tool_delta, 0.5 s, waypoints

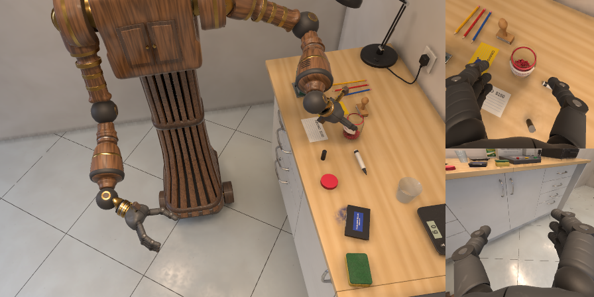R -286 1154 551, 86 29 -42, -41 -10 -91, 105, tips 0 -62 145, 23 60 147, 0 60 147, -23 60 147. L 372 1032 928, 58 73 35, 51 0 -86, 101, tips 0 61 145, 23 -59 147, 0 -58 147, -23 -58 146. Camera 1165, -6 79 62, 100 7 0

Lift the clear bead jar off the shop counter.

R500500500500500500501t500500499i500500500m500500500r500500500 L504505562503500497487t500495500i500507500m500509500r500509500
